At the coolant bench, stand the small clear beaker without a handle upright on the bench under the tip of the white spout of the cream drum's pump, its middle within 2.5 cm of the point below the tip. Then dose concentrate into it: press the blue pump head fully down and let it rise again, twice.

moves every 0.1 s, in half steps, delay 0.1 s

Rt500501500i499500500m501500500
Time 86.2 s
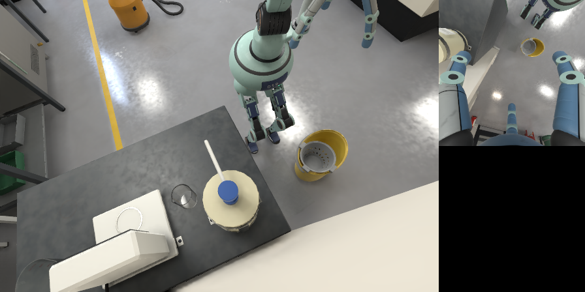C565 R549585358499600500593501538142t500418647i571541647m429541647e544560436

R490506498t500512500i490494500m510494500
R473516496497500501500
R451530492496500500500t500510499i491495499m509495499
R430542489493500501500t500507499i491495499m509495499
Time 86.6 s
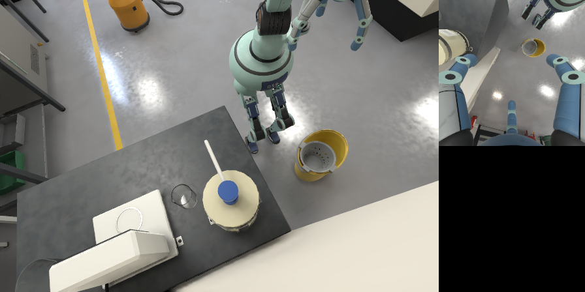C565 R545588357499600499592501538125t500429647i561535647m439535647e544559437

R418548486490500502500t500506500i491495500m509495500
R412552486490500502500t500505500i496497500m504497500
R407554486490500502500t500506500i496498500m504498500
R407556486489502504500t500499501i494496501m506496501
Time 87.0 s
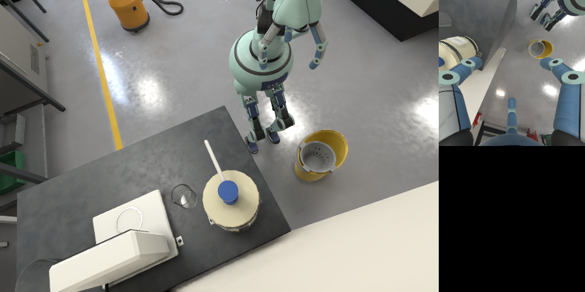C565 R527599354500600493592503538108t500437647i553531647m447531647e543559441

R407556486489502504500t500511501i478488499m522488499
R406556485489500504500t500503500i499500500m501500500
R406556485489500504500t500512499i491495499m509495499
R406556485490500502500t500497499i511506500m489506500
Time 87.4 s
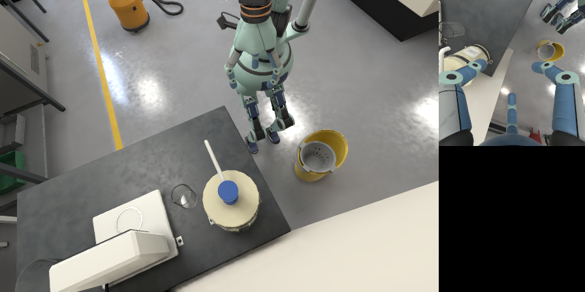C565 R507611351498599485593507537087t500444647i543525647m457525647e542559440

R406556483490500502500
R406556483491502505500
R406556483489502504500
R407556486490500502500
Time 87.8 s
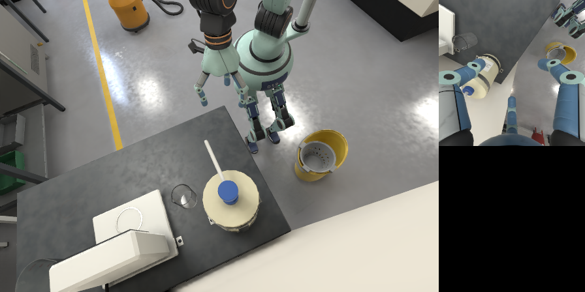C565 R486623347497598479593510536101t500441646i550529647m450529647e537560434

R406558485490500502500
R407556481489502504500
R411556474487502505500
R414560467485500504500
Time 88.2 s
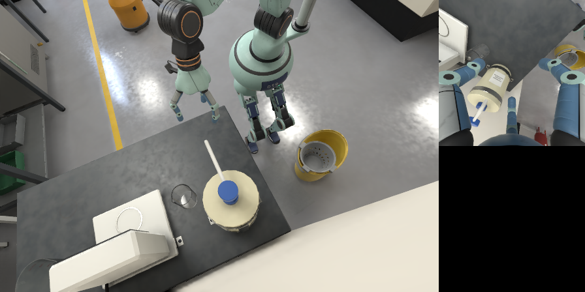C565 R466635343496596472593514535102t500441646i551529647m449529647e528563426

R423560453486500502500
R435560437489500504500
R451556420492500503500
R469552406493500501500
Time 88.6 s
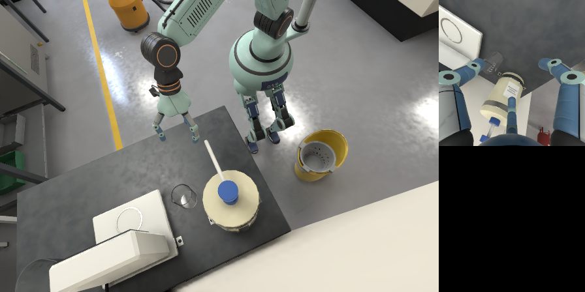C565 R451648332495593464592518534102t500441646i551529647m449529647e515570416

R487542404495502502500
R501534408495502502500
R509524425495500502500
R510516445
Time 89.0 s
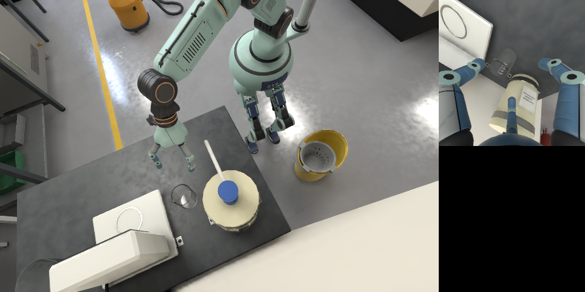C565 R448657313495592462592519533102t500441646i551529647m449529647e507581404

R509508467
R504502486
hold
R500500500498500499500
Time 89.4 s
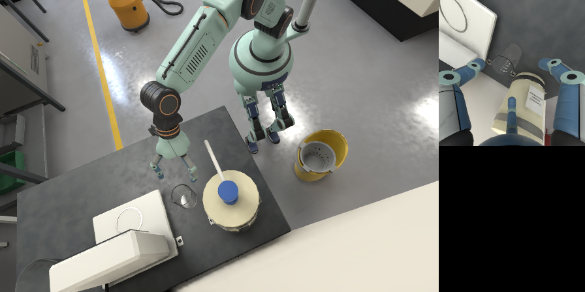C565 R449658307494592461592520533102t500441646i551529647m449529647e506586399

hold
hold
R499506493
R498518481
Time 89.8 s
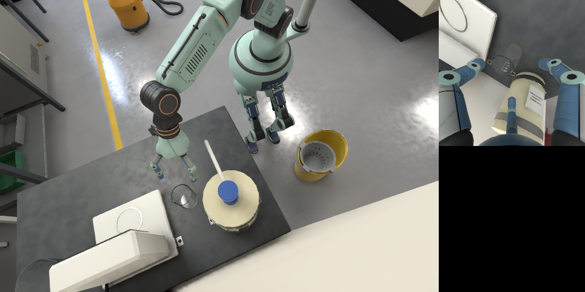C565 R449658307494591460592520533102t500441646i551529647m449529647e506586399

R497532468
R496542456
R493552453
R494560455
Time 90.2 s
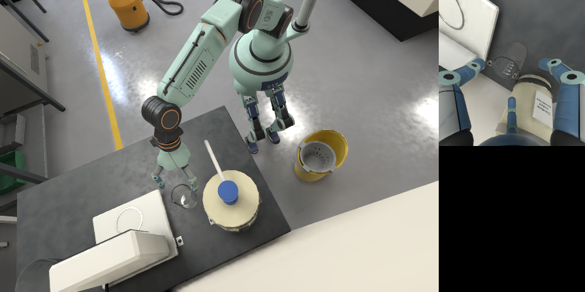C565 R448666299495592460592520533102t500441646i551529647m449529647e503592394

R496564465
R499560479
R498550490
R500540496
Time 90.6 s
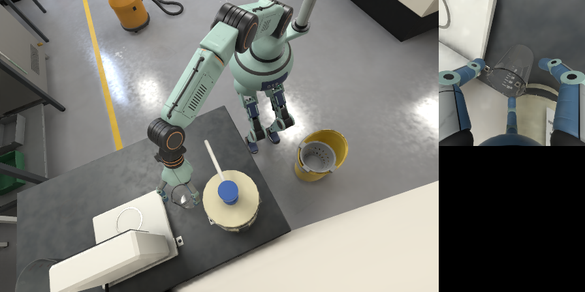C565 R447679293495592460592520533102t500441646i551529647m449529647e500603388

R501522498
R500508500
hold
hold
Rt500503500m501500500
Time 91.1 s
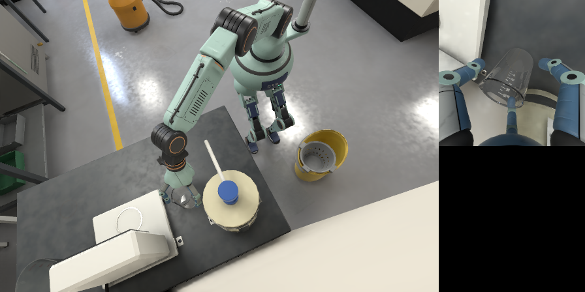C565 R447683292494591460592520533102t500441646i551529647m449529647e499605387

Rt500515500i490494500m510494500
Rt500514500
Rt500509500i490494500m510494500
Rt500507500i490494500m510494500
